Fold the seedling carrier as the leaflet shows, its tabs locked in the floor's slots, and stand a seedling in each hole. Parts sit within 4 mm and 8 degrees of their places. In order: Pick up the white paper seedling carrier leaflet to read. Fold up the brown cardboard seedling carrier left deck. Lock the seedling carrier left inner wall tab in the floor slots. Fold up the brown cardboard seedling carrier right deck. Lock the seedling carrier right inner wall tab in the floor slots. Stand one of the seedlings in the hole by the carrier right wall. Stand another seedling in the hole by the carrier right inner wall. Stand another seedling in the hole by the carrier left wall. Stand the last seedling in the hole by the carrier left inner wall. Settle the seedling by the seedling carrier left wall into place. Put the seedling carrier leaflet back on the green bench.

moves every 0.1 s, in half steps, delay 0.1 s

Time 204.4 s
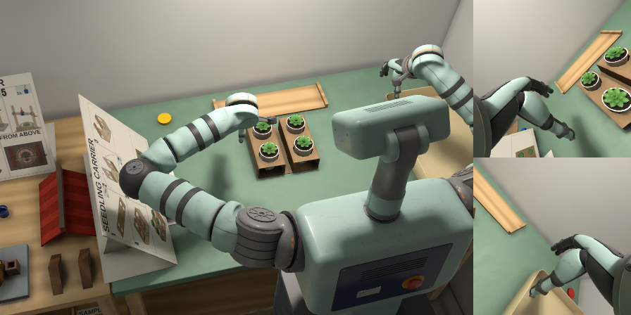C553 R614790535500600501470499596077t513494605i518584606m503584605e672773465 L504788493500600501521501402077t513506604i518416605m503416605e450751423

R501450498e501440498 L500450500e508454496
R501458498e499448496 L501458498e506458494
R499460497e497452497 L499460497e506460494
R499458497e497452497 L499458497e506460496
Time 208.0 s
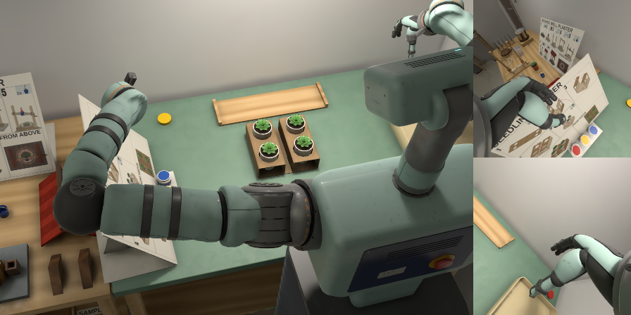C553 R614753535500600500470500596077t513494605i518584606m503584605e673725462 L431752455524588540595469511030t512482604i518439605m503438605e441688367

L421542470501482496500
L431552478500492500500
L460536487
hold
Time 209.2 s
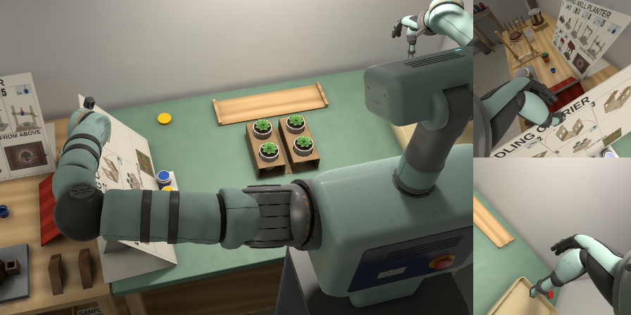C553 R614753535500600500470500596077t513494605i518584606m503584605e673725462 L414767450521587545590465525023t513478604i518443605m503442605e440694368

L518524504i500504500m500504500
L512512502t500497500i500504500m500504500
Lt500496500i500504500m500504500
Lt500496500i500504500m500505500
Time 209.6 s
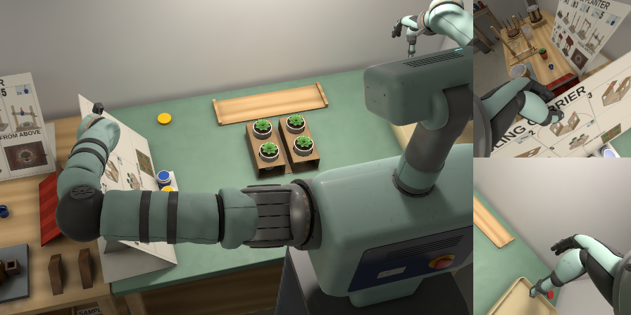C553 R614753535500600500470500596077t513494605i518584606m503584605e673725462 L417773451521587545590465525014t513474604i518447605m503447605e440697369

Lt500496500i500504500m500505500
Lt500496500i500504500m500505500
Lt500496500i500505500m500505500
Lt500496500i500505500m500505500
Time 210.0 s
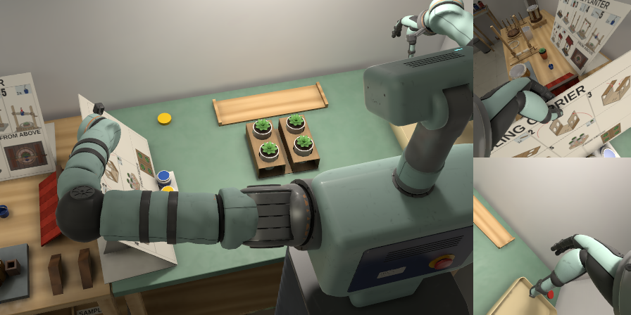C553 R614753535500600500470500596077t513494605i518584606m503584605e673725462 L417773451521587545590465525004t513470604i518452605m503453605e440697369

Lt500496500i500505500
Lt500495498i500503498m500502499
Lt502484493i499509495m501504497
Lt503476488i499515492m501507495
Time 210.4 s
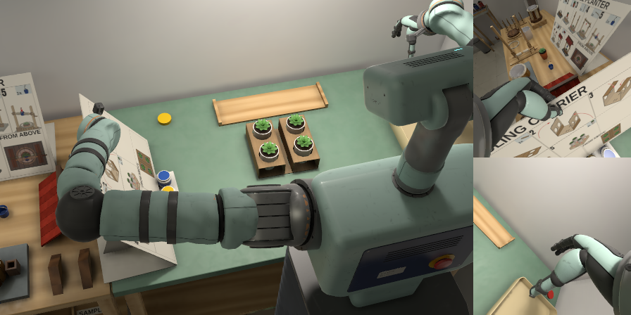C553 R614753535500600500470500596077t513494605i518584606m503584605e673725462 L417773451521587545590465525000t513468605i518455606m503456606e440697369

Lt503475488i499516492m501508495
Lt503477488i500517492m500509495
hold
hold
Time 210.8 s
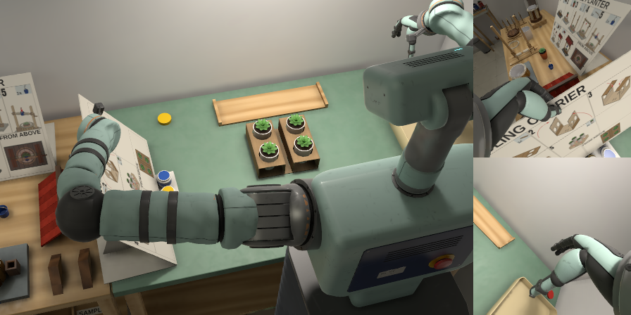C553 R614753535500600500470500596077t513494605i518584606m503584605e673725462 L417773451521587545590465525000t513465604i515456605m504456605e440697369

L515490500
L526482504
L534478507
L533478509
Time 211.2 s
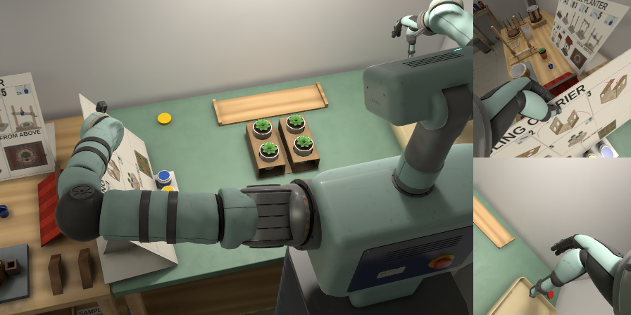C553 R614753535500600500470500596077t513494605i518584606m503584605e673725462 L419771451521587545590465526000t513465604i517455605m503456605e440697369

L529474507
L522470503
L513468500501500498500
L504466499
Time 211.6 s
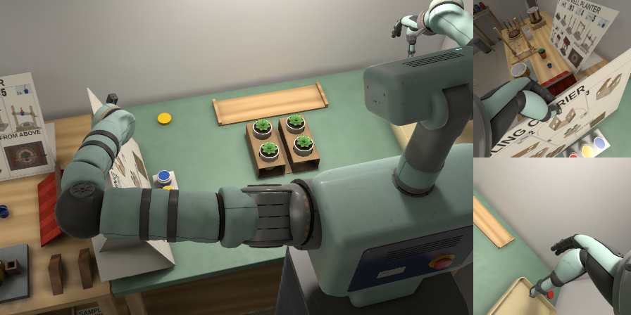C553 R614753535500600500470500596077t513494605i518584606m503584605e673725462 L425766453521587545590465526000t513466604i517456605m503456605e440694369

L501462498
L501454496
L503440497
L503428499
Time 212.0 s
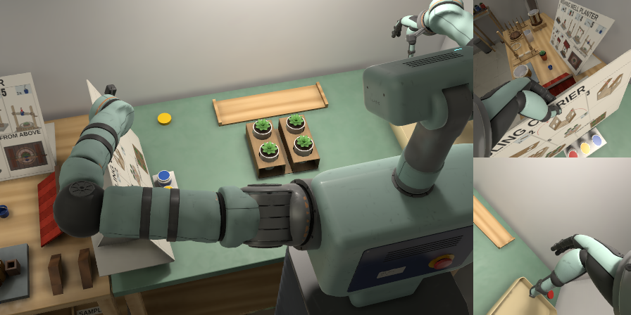C553 R614753535500600500470500596077t513494605i518584606m503584605e673725462 L425759453522587545590464526000t513466604i517456605m503456605e441691368

L503422499
L503428497
L503454499
L503482499
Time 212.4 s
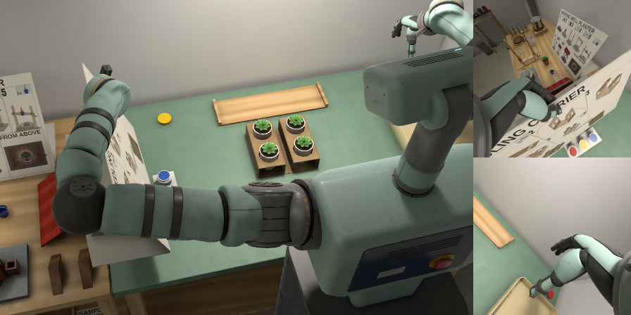C553 R614753535500600500470500596077t513494605i518584606m503584605e673725462 L426743453522587545590464526000t513466604i517456605m503456605e442685366

L501494498
hold
L503496497500502500500
L515492499500508500500
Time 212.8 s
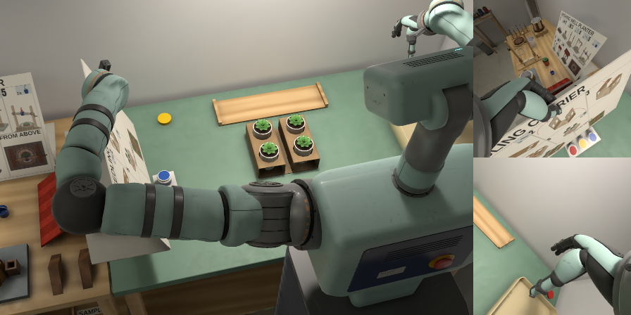C553 R614753535500600500470500596077t513494605i518584606m503584605e673725462 L425742453522587545590464525000t513466604i517456605m503456605e442685366

L525488500500516500500t502476488i499515492
L531486502500522500500
L537488502500526500500
L545488504501534498500
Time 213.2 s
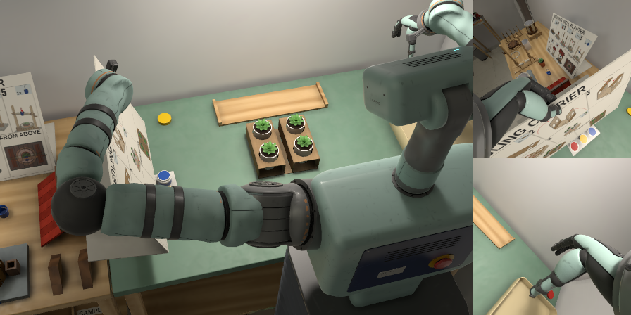C553 R614753535500600500470500596077t513494605i518584606m503584605e673725462 L431741454527587541593465513000t513466604i519457605m503456605e443683364

L551488504501542498500
L558488504500546500500
L559488504502546501500
L561488505503546499500
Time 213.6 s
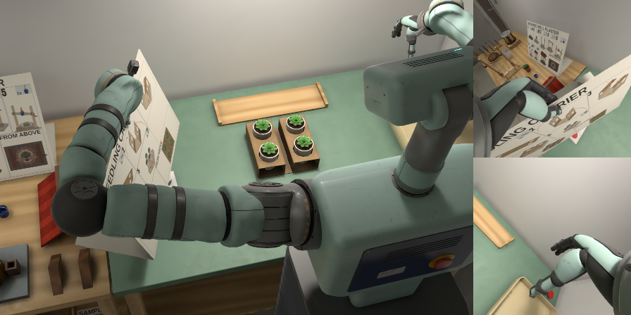C553 R614753535500600500470500596077t513494605i518584606m503584605e673725462 L441740455537587532593465488000t512466604i519457604m503456605e443682363

L564488504501548498500
L571490502500548500500
L575494501500546500500
L577494502501546498500
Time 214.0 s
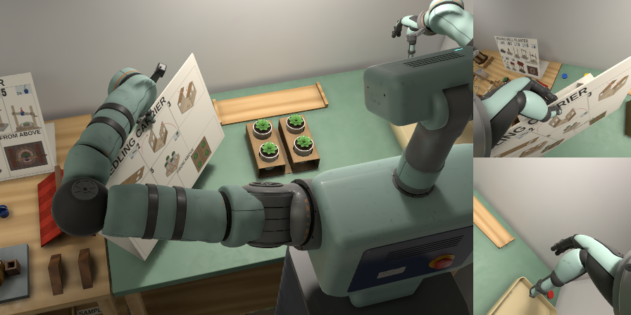C553 R614753535500600500470500596077t513494605i518584606m503584605e673725462 L457738455547587515580465452000t512466604i519457604m503456605e443682364

L580494501499548497500
L582494501500546500500
L585496502500542500500e491524535
L592498500501538498500e492528544
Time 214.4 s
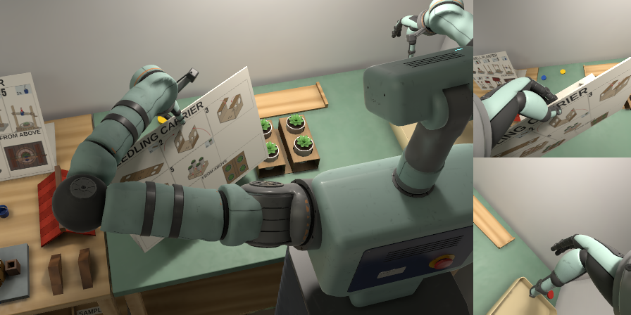C553 R614753535500600500470500596077t513494605i518584606m503584605e673725462 L475738455549587498559465427000t512466604i519457604m503456605e441687370

L597500500501534498500e494534553
L599502500500530500500e495534561
L602502502501526498500
L605502500499526497500
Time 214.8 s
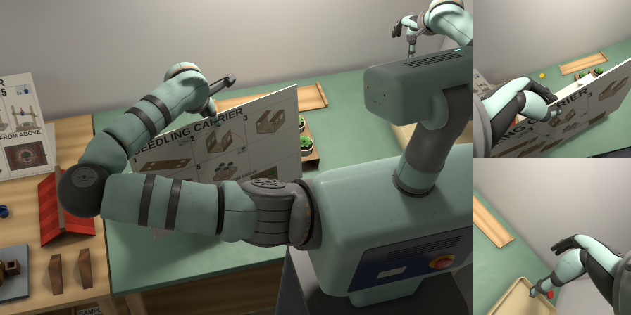C553 R614753535500600500470500596077t513494605i518584606m503584605e673725462 L496739455547587486539465415000t512466604i519457604m503456605e440694383

L603506500498524499500
L601510499500520500500t504475488i497514493m501509495
L601516499501514498500
L599522498501510498500
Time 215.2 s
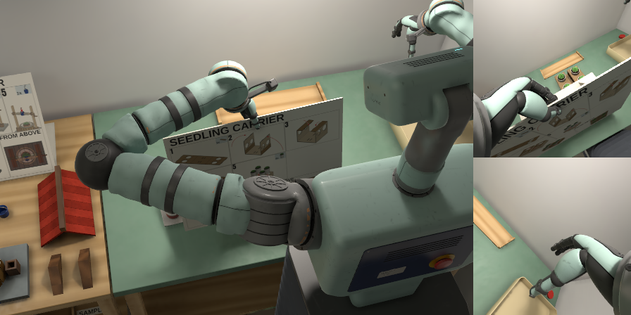C553 R614753535500600500470500596077t513494605i518584606m503584605e673725462 L519742455544587477524464410000t512467604i519457604m502456605e445702403

L597524498501508498500
L595524499501508498500
L590528500500506500500e558540580
L578532500500504500500
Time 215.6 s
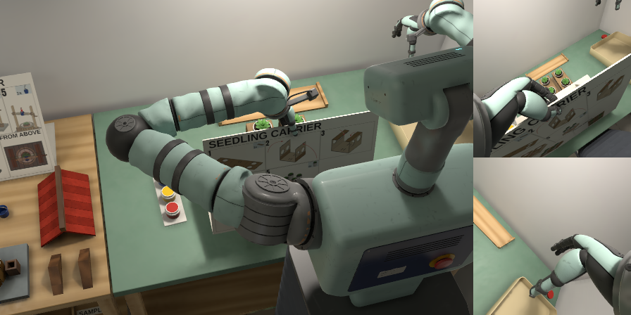C553 R614753535500600500470500596077t513494605i518584606m503584605e673725462 L538748455543587475518464408000t513467604i519457605m502456604e453707418

L565538502
L553542505
L541540505
L522524503
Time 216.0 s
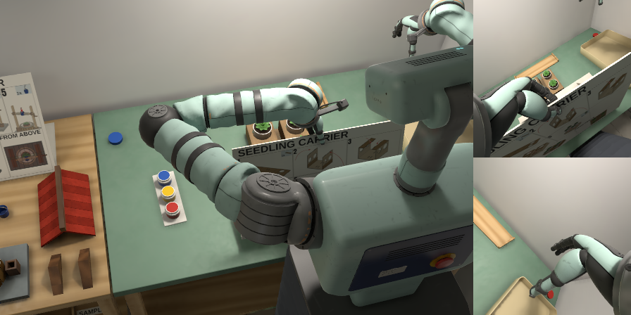C553 R615754535500600500470500596077t513494605i518584606m503584605e673725461 L554757456542587474517464408000t513467604i519457605m502456604e466716430

L504506499503500499500
hold
hold
hold
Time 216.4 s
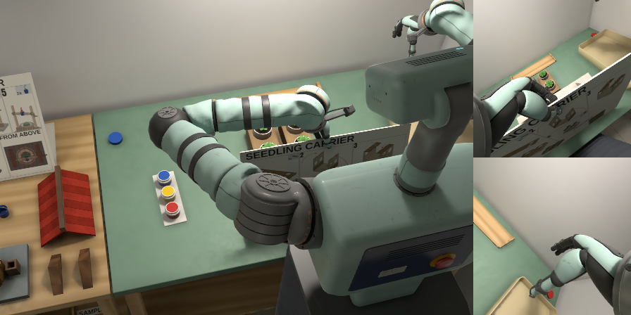C553 R615753535500600500470500596077t513494605i518584606m503584605e673725461 L557760457542587474516465408000t513467604i519457605m502456604e468719432

hold
L496496499
hold
L497496497
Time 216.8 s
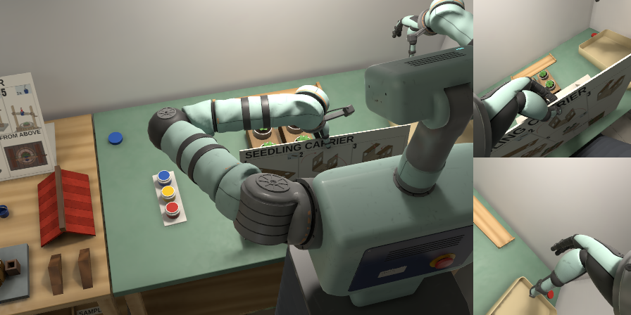C553 R615753535500600500470500596077t513494605i518584606m503584605e673725461 L556760457543587474516465408000t513467604i519457605m502456604e468719431

hold
hold
hold
L505510485499498504500
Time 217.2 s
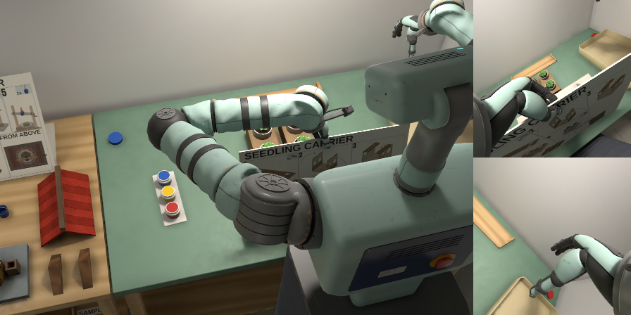C553 R614753535500600500470500596077t513494605i518584606m503584605e673725461 L556760457543587475516465408000t513467604i519457605m502456604e468719431

L511522474498496506500
L512524475499496504500
L509520480499496502500
L504518487
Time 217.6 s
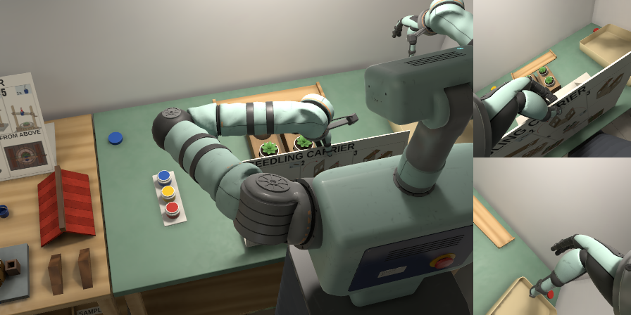C553 R615753535500600500470500596077t513494605i518584606m503584605e673725461 L558765453541588475520465409000t513467604i519457605m502456604e471721433

L499516496
L496512507496500501500
L492508518490500499500t503475487i498515492m502510495
R499496497 L491508527489500496500
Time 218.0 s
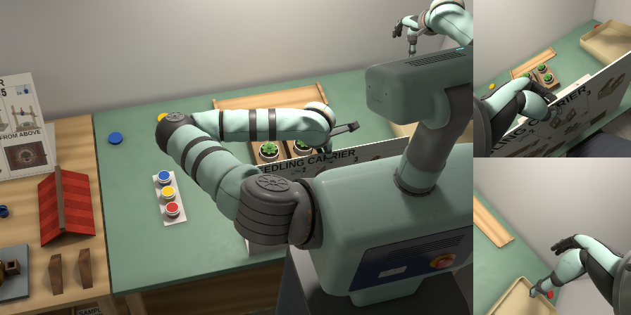C553 R615753535500600500470500596077t513494605i518584606m503584605e673725461 L558769453540587473521462410000t513467604i519457605m502456604e471724432

L490510532487500496500
L490512532485500495500i500514494
L490512532485500495500
L490514530486500498500
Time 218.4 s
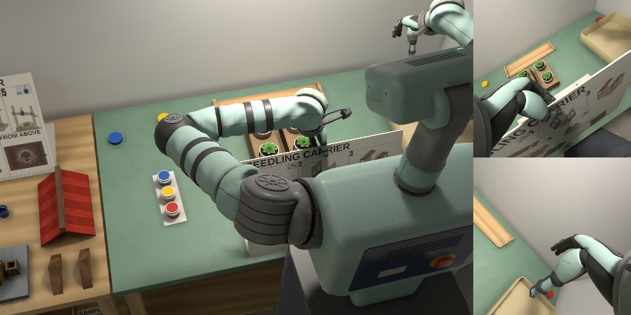C553 R615753535500600500470500596077t513494605i518584606m503584605e673725461 L557772460543583464519453414000t512466604i516457605m501457605e471724432

L491512529488500498500t503475487i499515492m503511494
L493510523490500497500e508516501
L494506517492500498500m502509495e508514501
L494504511494500498500m498506497e505502504
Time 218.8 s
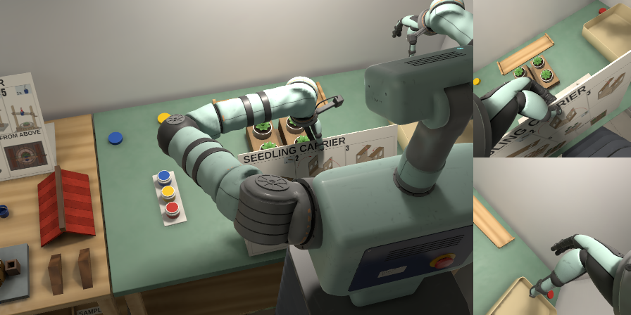C553 R615754535500600500470500596077t513494605i518584606m503584605e673725461 L555775466545578456518444419000t513467604i517457604m506457604e473727432

L496502507i499513494m498504499e503500503
Lm498505498
L497502501500498500500m500506497
Li497514492m500507496
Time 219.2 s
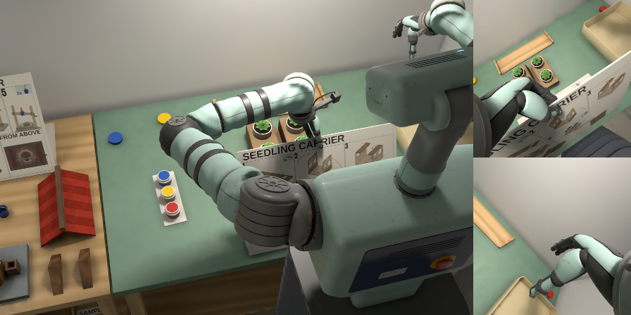C553 R615753535500600500470500596077t513494605i518584606m503584605e673725462 L555775468545576454517442420000t513468604i519458605m504457605e473727433

hold
Lt502479491i497511494m500505497
Lt501492498i500503499m500501500
L499500497t501500500i501499501m500499501
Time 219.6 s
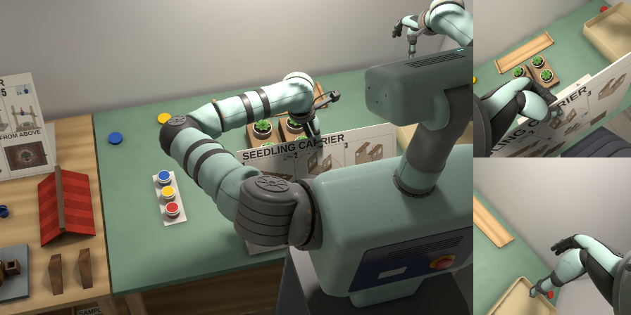C553 R615753535500600500470500596077t513494605i518584606m503584605e673725462 L555775468546576454518442421000t513469605i520459604m503458604e473727433

L498498499t500500499i500498500m500498500
L497494501t500500499i500497500m500497500
L496476511t500500499i500497500m500497500
L491458520t500504499i500493500m500493500
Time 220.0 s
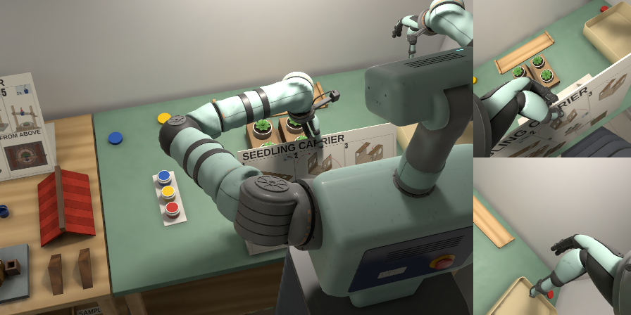C553 R615753535500600500470500596077t513494605i518584606m503584605e673725462 L554774469546576454518442421003t513471605i520456604m503455605e473725433

L481452521t499510500i500488501m500488501
L465452516t499516500i500483501m500484501
L441454508t500517500i499481501m500482500
L418460499t500517500i498481500m500483500
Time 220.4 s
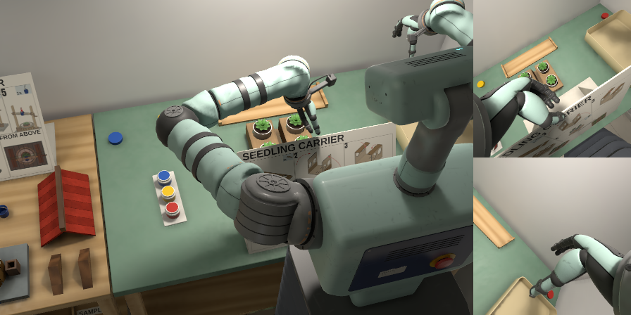C553 R615753535500600500470500596077t513494605i518584606m503584605e673725462 L549765474546576454518442421029t512483604i520442605m503441606e469718432

L409460496t500517500i498482500m500481500
L408462498t500515500i499484500m500483500e455478458
L410462498e459480457
L411462496e463474459
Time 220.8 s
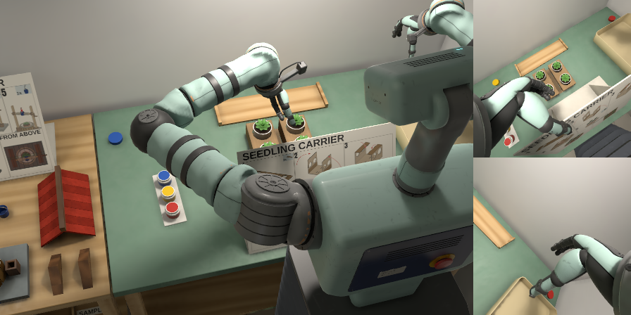C553 R614753535500600500470500596077t513494605i518584606m503584605e673725462 L532757474546577455518442420067t512501605i518421606m503421606e460713425

L413462497e467474460
L418464499e475478467
L448478498
L482490496
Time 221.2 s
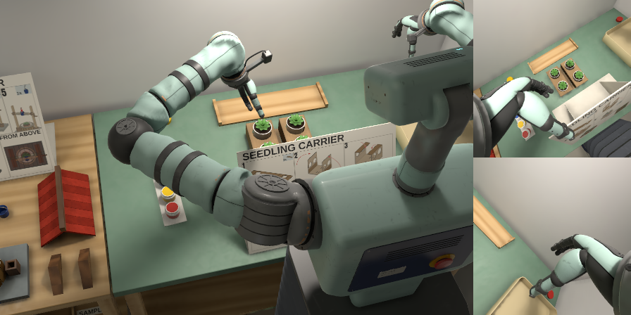C553 R614753535500600500470500596077t513494605i518584606m503584605e673725461 L513750474546576455518442420077t513506604i518416606m503416605e452708415

hold
hold
L503498499
hold
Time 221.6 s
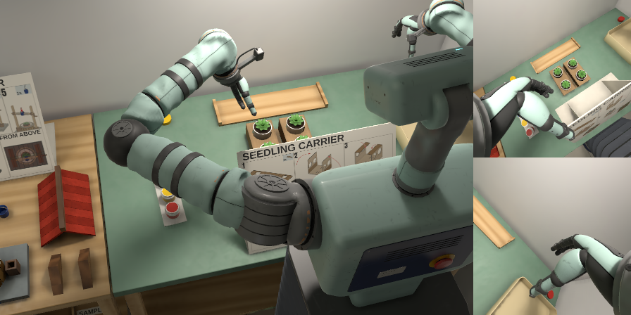C553 R614753535500600500470500596077t513494605i518584606m503584605e673725462 L510749474546576454518442421077t513506604i518416606m503416605e451707414

L501498498
hold
L501498496
hold
L501498498
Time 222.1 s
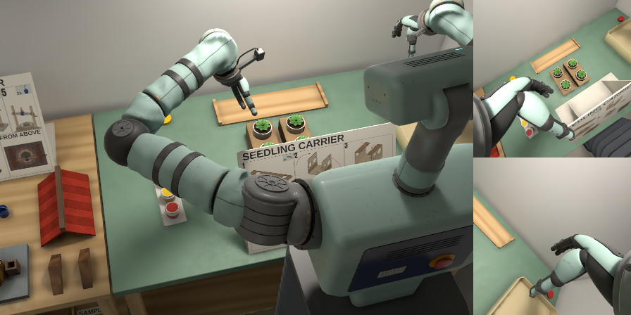C553 R614753535500600500470500596077t513494605i518584606m503584605e673725462 L510749474546576454518442421077t513506604i518416606m503416605e451707414

hold
hold
hold
hold
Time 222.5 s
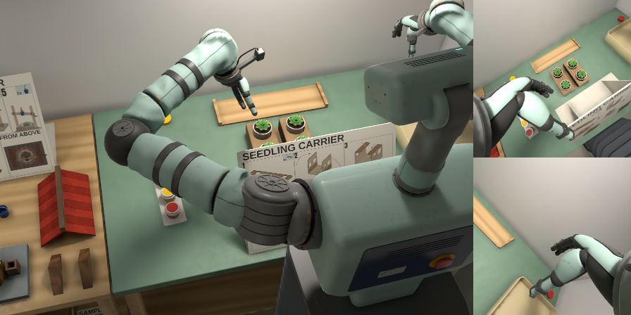C553 R614753535500600500470500596077t513494605i518584606m503584605e673725462 L510749474546576454518442421077t513506604i518416606m503416605e451707414

hold
hold
hold
hold
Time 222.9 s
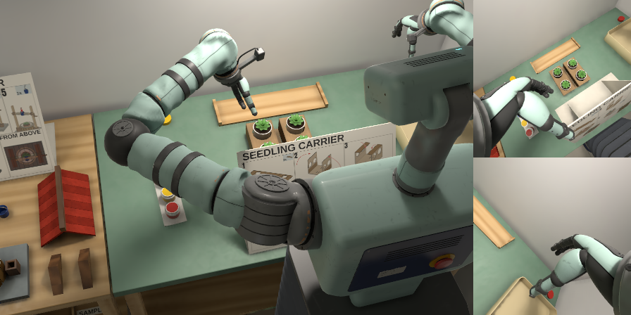C553 R614753535500600500470500596077t513494605i518584606m503584605e673725462 L510749474546576454518442421077t513506604i518416606m503416605e451707414

done
